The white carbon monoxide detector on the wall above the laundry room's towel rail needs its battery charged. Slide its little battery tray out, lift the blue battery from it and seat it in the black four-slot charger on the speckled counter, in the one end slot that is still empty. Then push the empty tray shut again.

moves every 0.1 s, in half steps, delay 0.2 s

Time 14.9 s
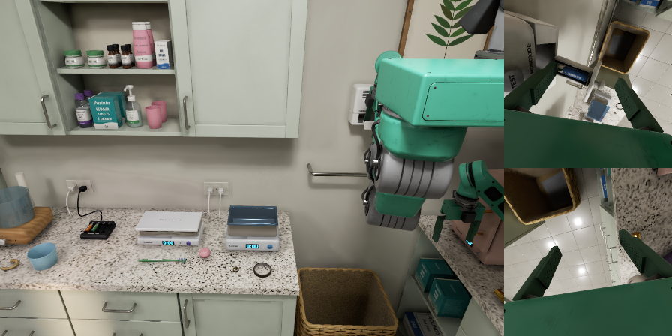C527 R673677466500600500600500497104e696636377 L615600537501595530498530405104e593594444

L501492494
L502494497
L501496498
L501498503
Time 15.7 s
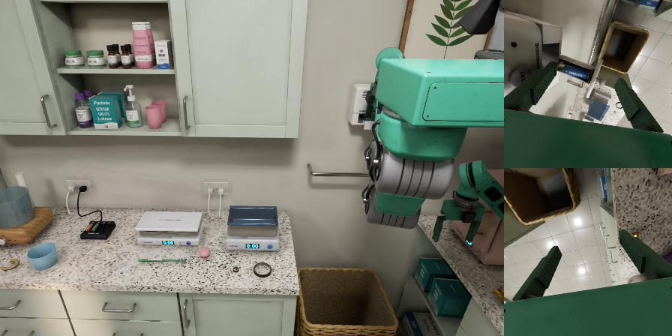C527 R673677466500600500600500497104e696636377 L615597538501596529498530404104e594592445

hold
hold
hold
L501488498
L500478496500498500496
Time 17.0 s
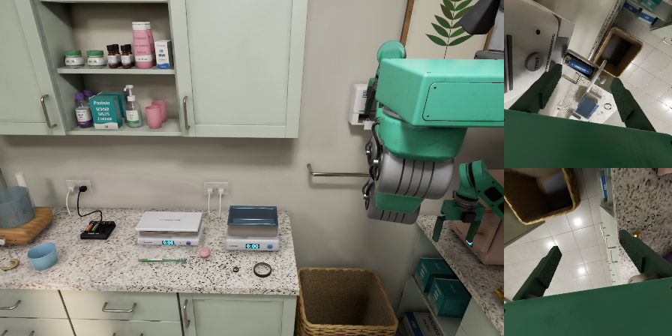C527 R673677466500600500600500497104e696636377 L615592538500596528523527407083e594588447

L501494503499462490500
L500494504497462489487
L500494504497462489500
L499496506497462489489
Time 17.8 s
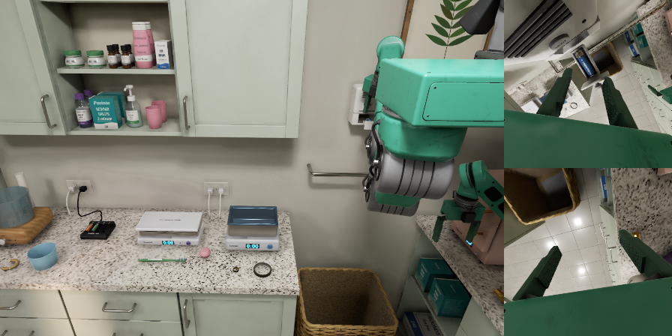C527 R673677466500600500600500497104e696636377 L615590540501597525571517432051e595585451

L499506509496462491500
L501506510496462491493
L501506510499462490500
L501508510499462490493
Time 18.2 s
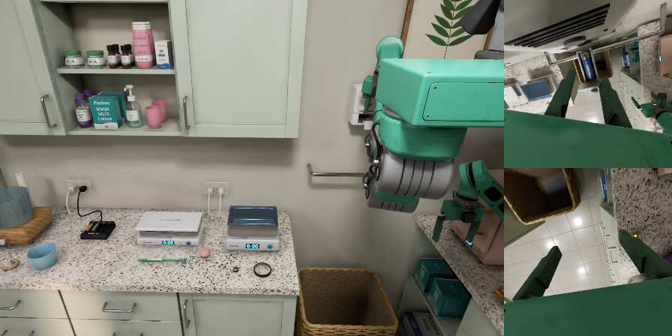C527 R673677466500600500600500497104e696636377 L615591541500597523588511454040e595584453

L499508509498462492500
L498506511498464492496
L499506509500470493500
L500506507499474495500
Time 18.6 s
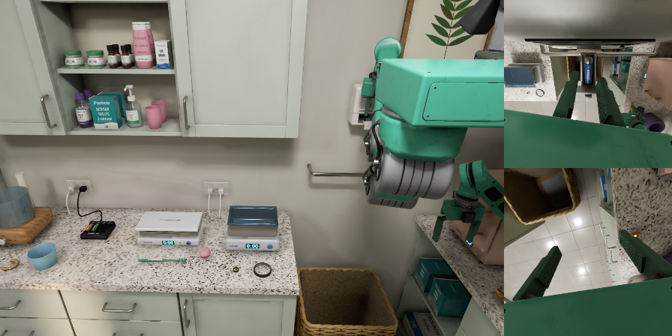C527 R673677466500600500600500497104e696636377 L615592543500598522598504479029e595585455

L501504505498482496500
L500502504499488497500
L499500502501494498500
hold
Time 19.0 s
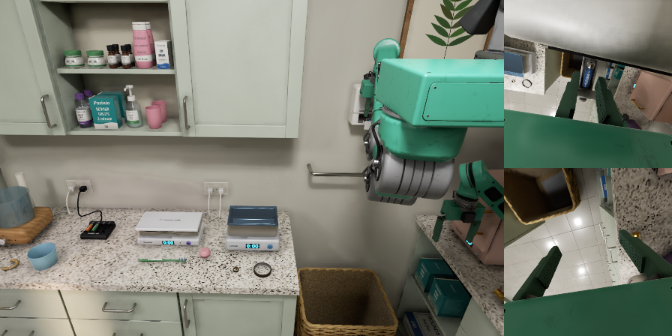C527 R673677466500600500600500497104e696636377 L615593545501598521600500495027e595585456

hold
L500500500500500500500
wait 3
L501512505
L502522508e499512502
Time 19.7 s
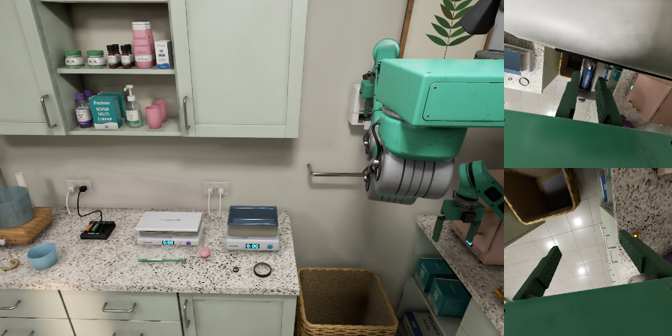C527 R673677466500600500600500497104e696636377 L615593545501598521600500497027e595585456

L502526508e498512499
L501522505e501510498
L500520504e498510499
L501516503e498508496
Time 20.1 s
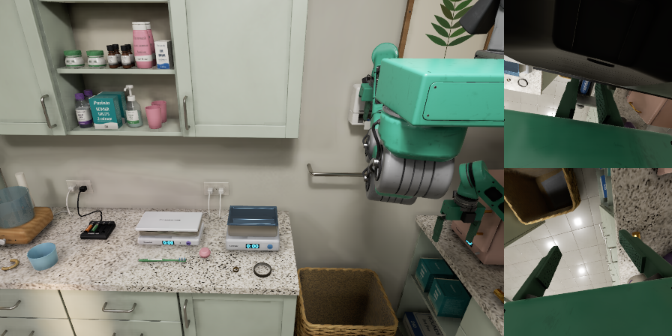C527 R673677466500600500600500497104e696636377 L615598546501598521600500497027e595587456

Le497504498
L500506500500500500497
hold
L500506500500500500490
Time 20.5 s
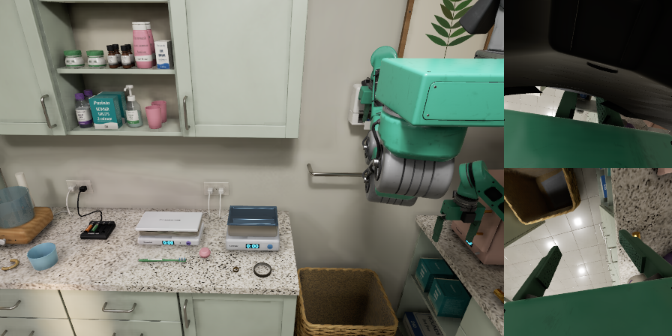C527 R673677466500600500600500497104e696636377 L615599547501598521600500497027e595588456

L500506500500500500490
L501506498498500499475
hold
hold
hold
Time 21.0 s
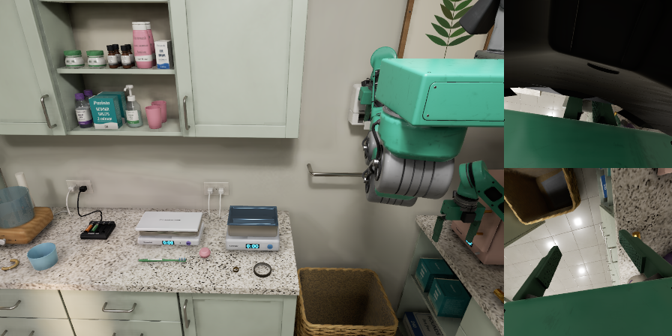C527 R673677466500600500600500497104e696636377 L615600547501598521600500497013e595588456

hold
hold
hold
hold
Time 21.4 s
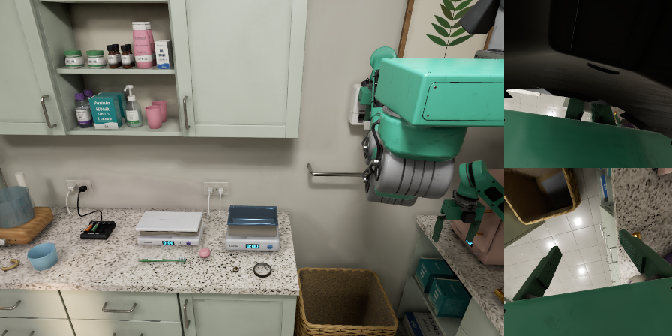C527 R673677466500600500600500497104e696636377 L615600547501598521600500497012e595588456

Re500502500 L501486498e499482497
Re500504500 L499470497e500466496
Re500504500 L499454495e500456493
L493454489502500501500
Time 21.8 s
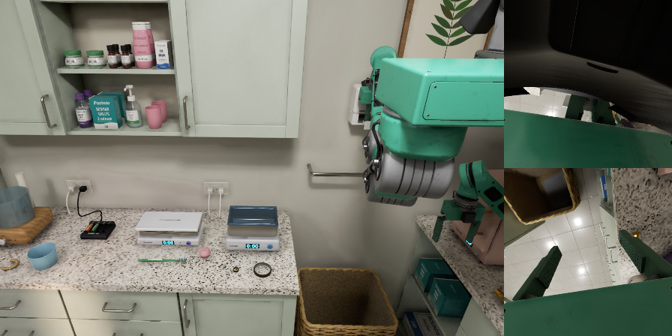C527 R673677466500600500600500497104e696636377 L615597546501598521600499497012e595585455

L481466477509500501500
L468482463516500500500
L454496451521500500500
L450498443522498501500
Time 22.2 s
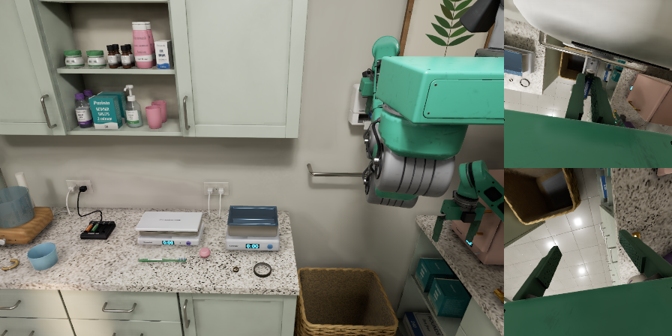C527 R673677466500600500600500497104e696637377 L612591542501596527600500497012e593586451

L444516440519498499500
L438538435512500500500
L437562436506500501500
L440576440
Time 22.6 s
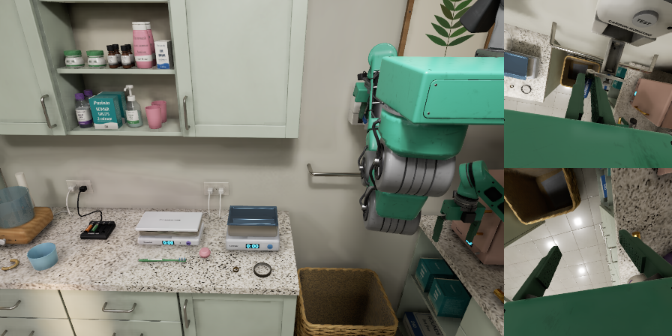C527 R673677466500600500600500497104e696637377 L601594530501592540600500498012e587602438

L447584440
L453584436497500501500
L463586428493500500500
L471586421488500500500
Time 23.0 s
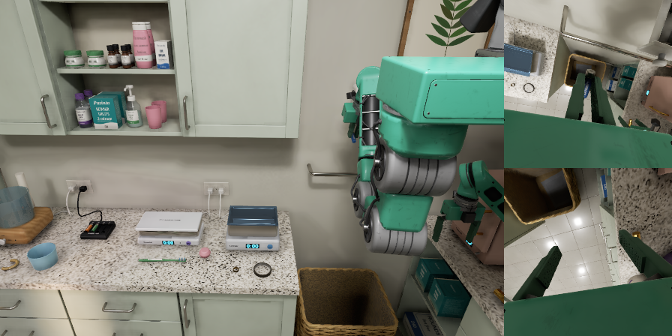C527 R673677466500600500600500497104e696637377 L590609517501591541600500498012e582618425

L481584417487500499500
L487582414487500499500
L490578416488500500500
L493572424488500500500
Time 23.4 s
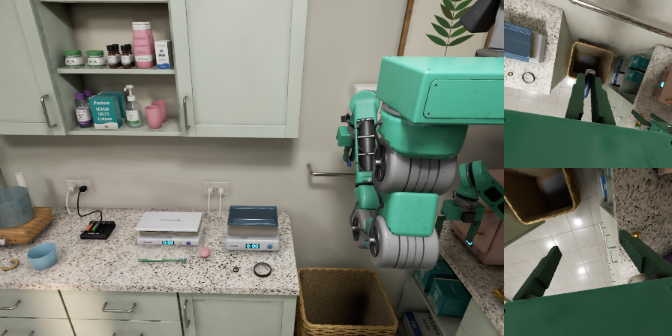C527 R673677466500600500600500497104e696637377 L585626501501594534600500498012e579628408

L495560437490500501500
L494550446490500501500
L496538459493500500500
L496528470
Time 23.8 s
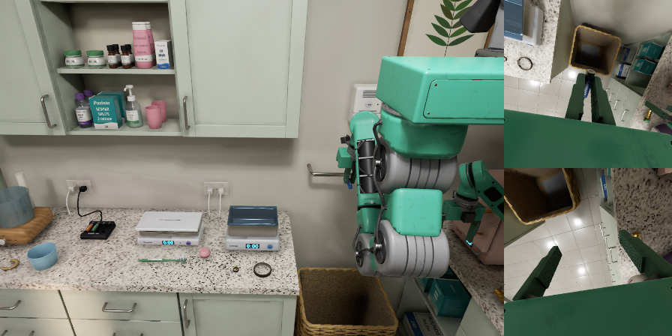C527 R673677466500600500600500497104e696637377 L584638487500596528600500498012e578634394

L498516483497500501500
hold
hold
hold
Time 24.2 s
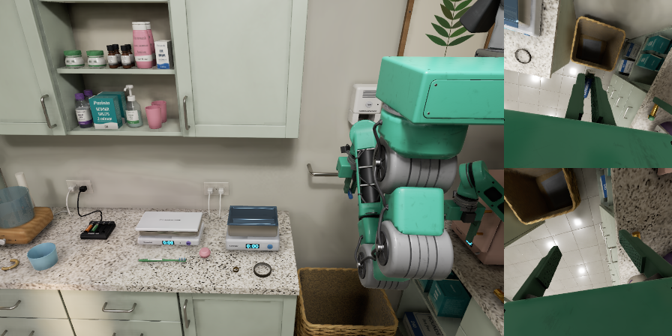C527 R673677466500600500600500497104e696637377 L584642483500597525600500498012e577635389

hold
hold
B500504500
B501509500
B501515500
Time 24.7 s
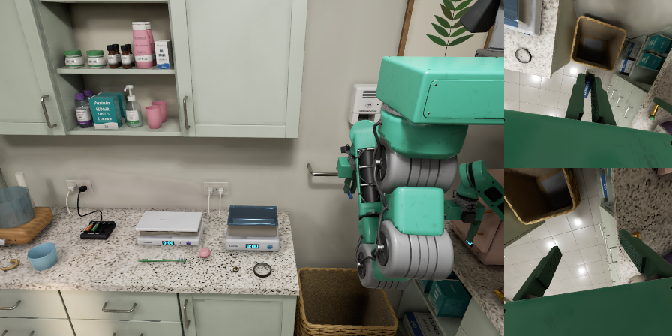C527 R673677466500600500600500497104e696637377 L584642483500597525600500498012e577635390

B501520500
B502525500
B503530500
B503536500
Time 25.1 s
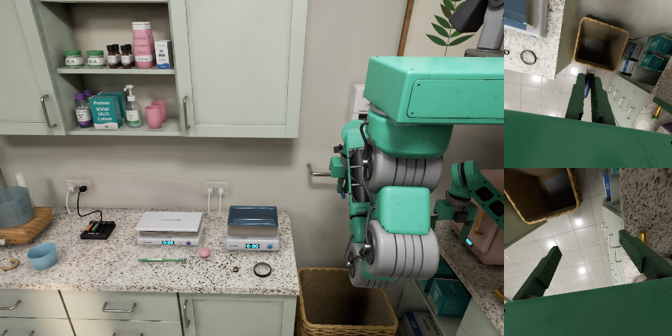C527 R664677466500600500600500497104e688637378 L575642484500597525600500498012e568635390

B503541500
B503545499
B503548499
B503553500
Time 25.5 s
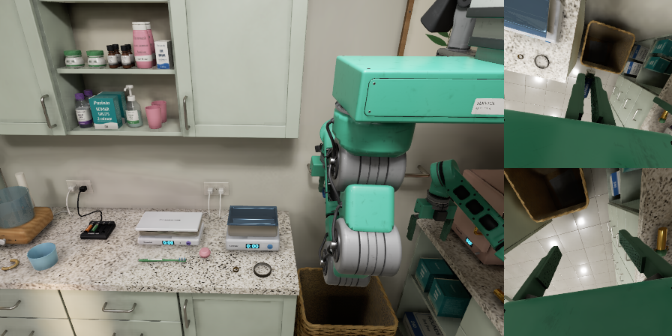C527 R647677468500600500600500497104e670637380 L557642486500597525600500498012e551635392

B504557500
B504560500
B504563500
B505565500
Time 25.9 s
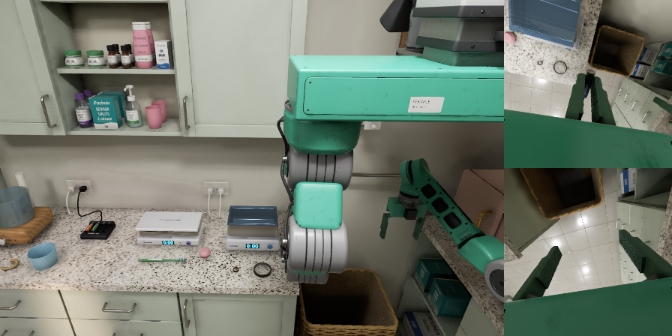C527 R622677471500600500600500497104e645637382 L533642488500597526600500498012e526635395

B505568499
B505570499
B505571500
B505572500
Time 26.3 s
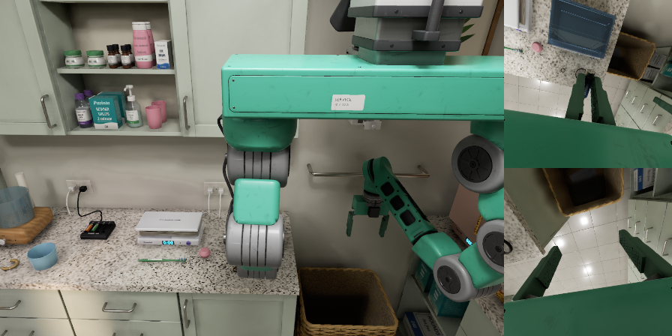C527 R592677473500600500600500497104e615637385 L503642491500597525600500497012e496635398

B505572499
B505572499
B505573500
B505572500
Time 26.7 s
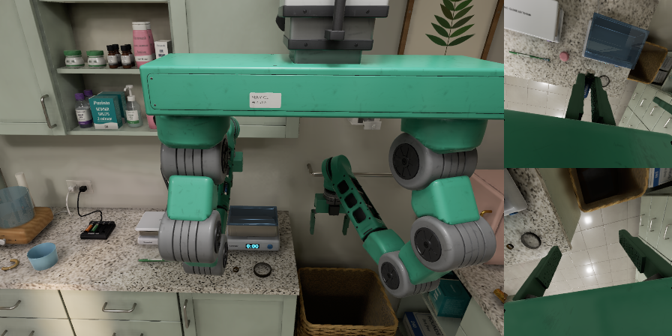C527 R561677477500600500600500496104e583637388 L471642494500597525600500497012e464635401

B505570500
B505568500
B505566500
B505565499
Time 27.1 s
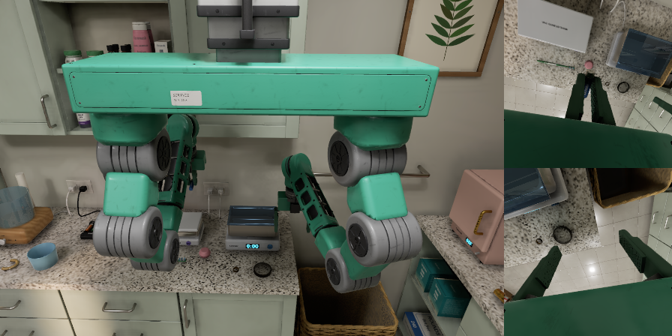C527 R529677480500600500600500497104e552637391 L440642498500597525600500497012e433635404

B504562499
B504559500
B504555500
B504552500
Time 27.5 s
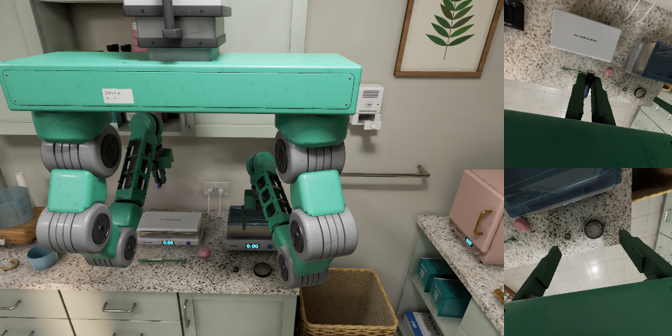C527 R501677482500600500600500496104e524637394 L412642500500597525600500497012e405635407

B503547500
B503542500
B503539499
B502534499
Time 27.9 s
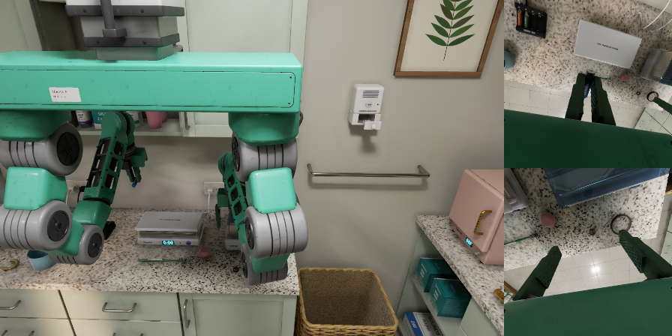C527 R480677485500600500600500496104e503637396 L391642503500597525600500497012e384635409

B502529500
B501523500
B501518500
B501512500
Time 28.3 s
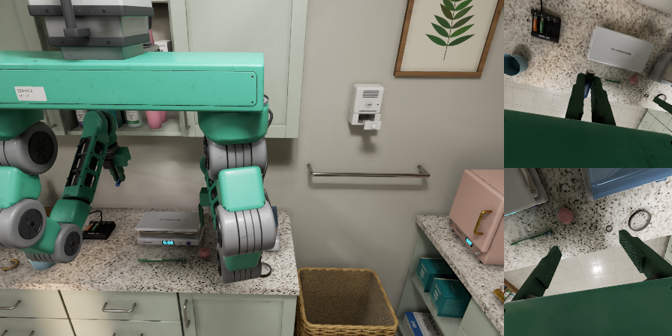C527 R467677486500600500600500496104e490637397 L378642504500597526600500497012e371635410

B501507500
hold
hold
hold
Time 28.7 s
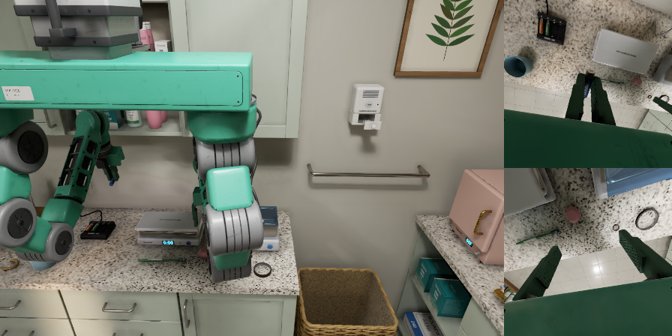C527 R463677486500600500600500496104e486637397 L374642505500597525600500497012e367635411

hold
hold
L494514503
L485532506497500501500e498504495
L477552508496500500500e498506492
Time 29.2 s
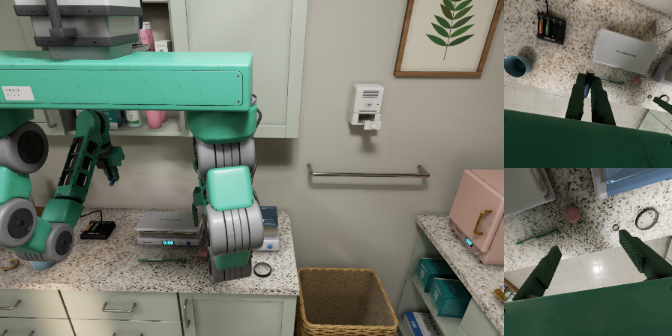C527 R464677486500600500600500496104e486637397 L375642505500597525600500497012e367635411

L471566511494500499500
L464584514493500501500
L459594520493498501500
L455600523490498501500
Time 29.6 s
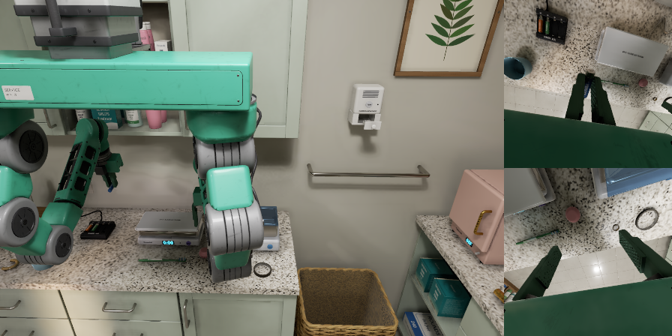C527 R464677486500600500600500496104e486637397 L370654506501598522600500497012e367638410

L450598527490500501500
L445596536491500500500
L443590544493500501500
L441576552493500501500
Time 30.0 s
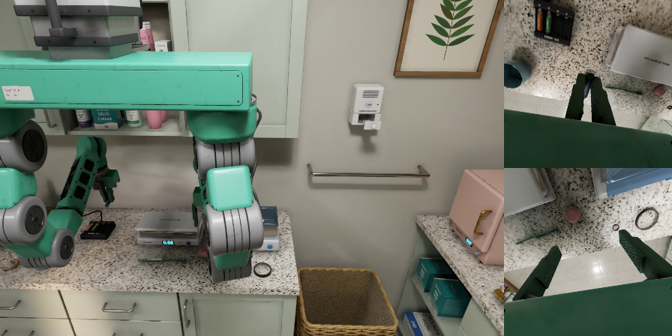C527 R464677486500600500600500496104e486637397 L360674512500599515600500497012e366641414

L440564558495500502500
L445550556495498502500
L454542550
L467528539497500501500
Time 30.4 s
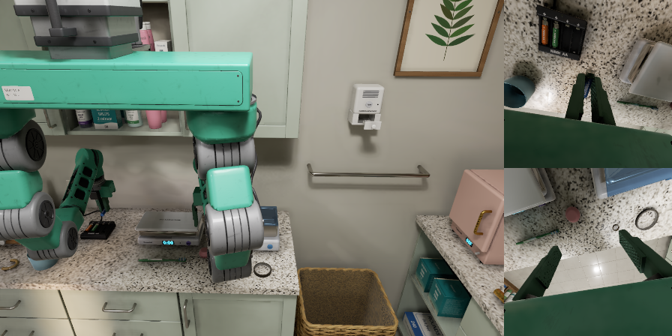C527 R464677486500600500600500496104e486637397 L348689522501600509600500497012e364641426

L479520525
L488510514
hold
hold
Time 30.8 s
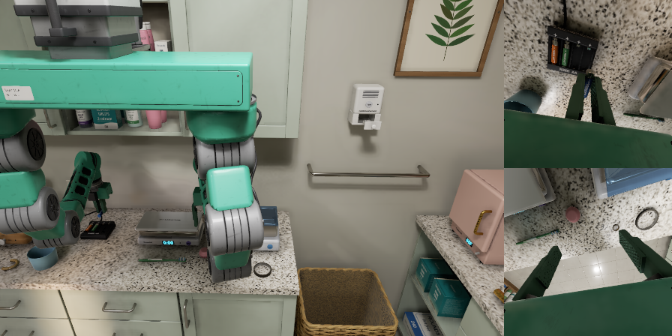C527 R464677486500600500600500496104e486637397 L342695529500600507600500498012e362640432

hold
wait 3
L500508500495500502500
L500516500490500501500
L501526503484500500500
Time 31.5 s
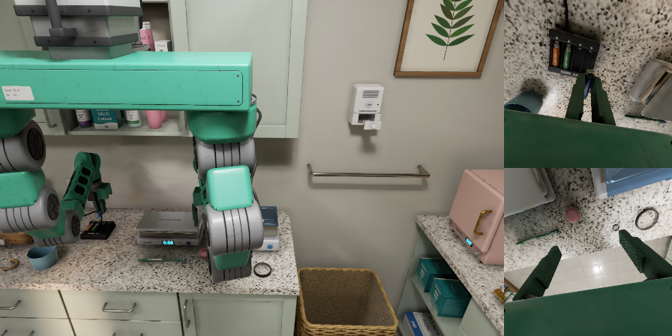C527 R464677486500600500600500496104e486637397 L342695529500600507600500498012e362640433

L499532502482500499500
L499540502479500500500
L499542502477500501500
L501540503478500502500
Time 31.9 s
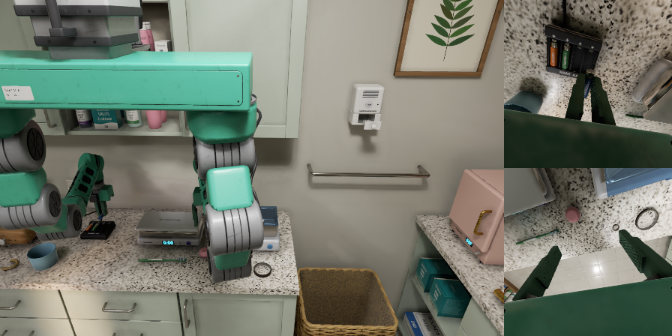C527 R464677486500600500600500496104e486637397 L342701529500600496600500498012e360637440

L501534503481500501500
L500530500484500500500
L500524500488500500500
L500522500493500501500
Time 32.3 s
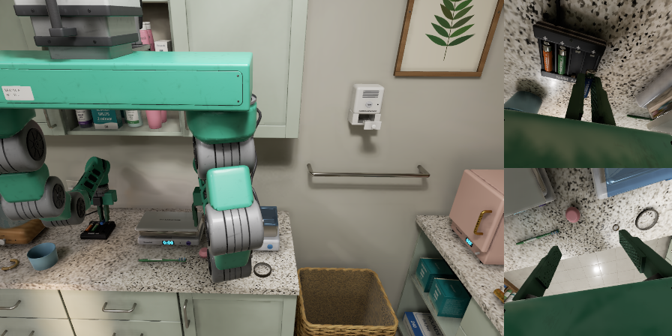C527 R464677486500600500600500496104e486637397 L342709530500598481600500498012e359632451

L500524500495500502500
L499520502
L500514504
L500508504
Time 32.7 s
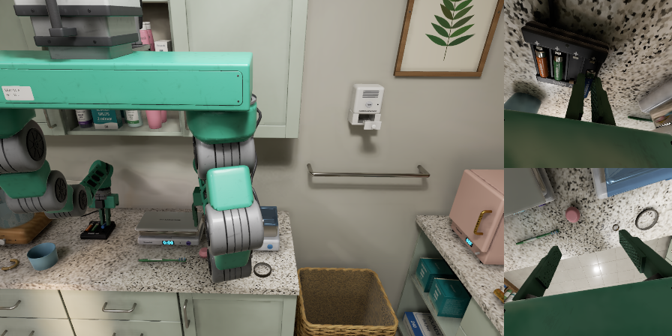C527 R464677486500600500600500496104e486637397 L342714530499597475600500498012e358630455

L500504504
L500502504503500499500
L500502504504500500500
L500502504509500500500
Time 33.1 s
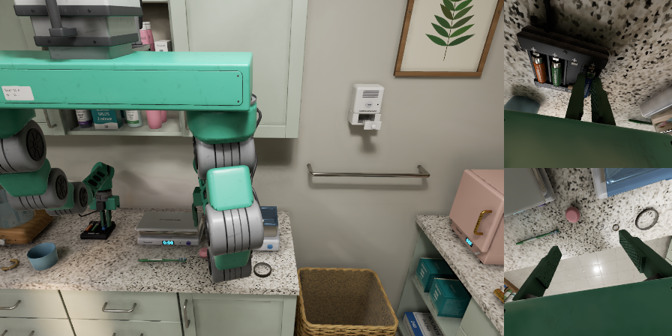C527 R464677486500600500600500496104e486637397 L342715531499597475600500498012e358630456

L500502504512500500500
L501504503514500499500
L499506502516500500500
L500506500516500500500
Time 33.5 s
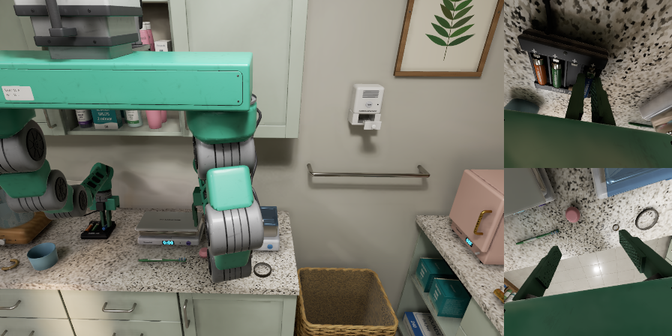C527 R464677486500600500600500496104e486637397 L342716531499598482600500498012e359633451

L500508500514500499500
L500508500512500500500
L500508500512500500500
L502504501510500499500
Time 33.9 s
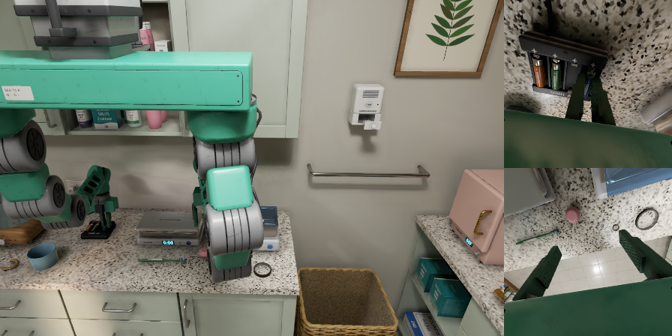C527 R464677486500600500600500496104e486637397 L342717532500600492600500498012e360637444

L500504500507500499500
L500504500504500500500
hold
hold
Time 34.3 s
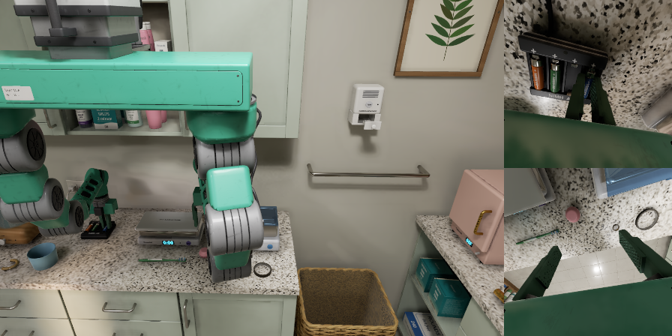C527 R464677486500600500600500496104e486637397 L342717532500600499600500498012e360639441

hold
L501502498
L501500498498500499510
L501500498498500499506
hold
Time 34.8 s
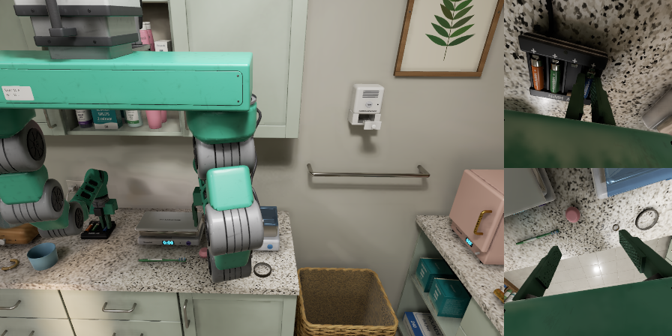C527 R464677486500600500600500496104e486637397 L342717532500600500600500498012e360639440

hold
hold
hold
L499498502
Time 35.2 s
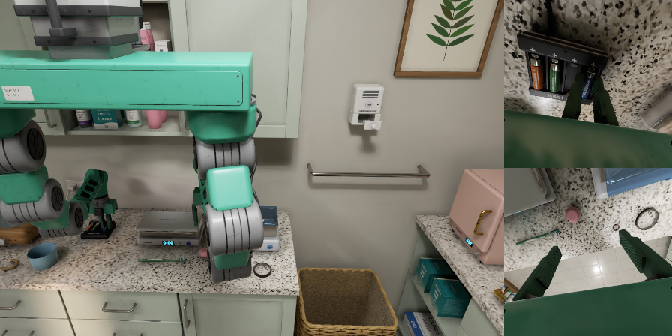C527 R464677486500600500600500496104e486637397 L342717532500600499600500498018e360639441

L499486502
L500470500
L501454498
L505448496500500500496
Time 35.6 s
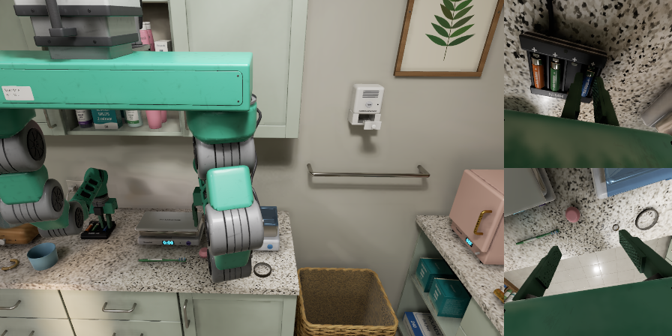C527 R464677486500600500600500496104e486637397 L342715532500600499600500498018e360639440

L513446489502500501500
L522448478504500500491
L535446462509500500500
L544440454512500500485
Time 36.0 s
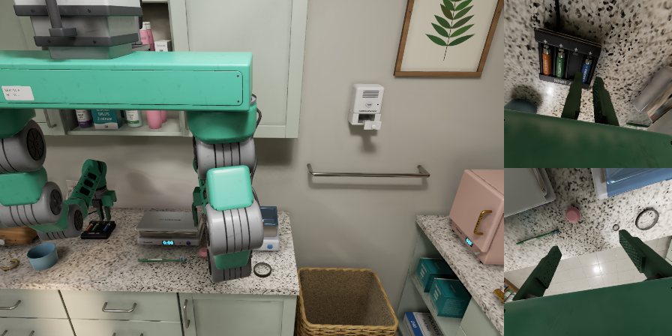C527 R464677486500600500600500496104e486637397 L344704530500600501600500498015e362640436

L552432449512502500500
L553424452510502499500
L550414457510500499500
L547410462510500499500
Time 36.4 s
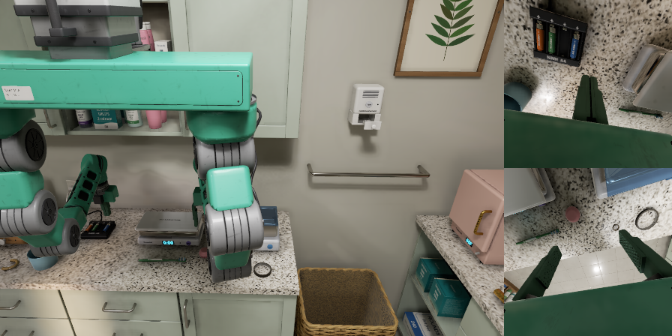C527 R464677486500600500600500496104e486637397 L354690520500600510600500497000e365642421

L544408467509500500500
L542406471507500499500
L541402472507500499500
L537404475507502499500
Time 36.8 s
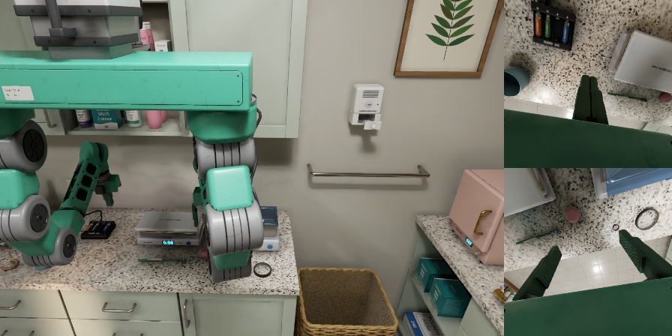C527 R464677486500600500600500496104e486637397 L363671513500599517600501498000e367641413

L536406477507502499500
L535412478505500498500
L530424483505500498500
Re500502500 L524438486505500498500e501474498
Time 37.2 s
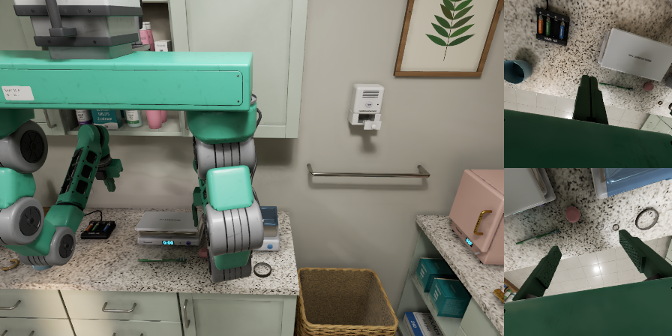C527 R464677486500600500600500496104e486637397 L370652508500598522600501497000e367638412

L518454489
L514468492
L507484495500500500500
hold
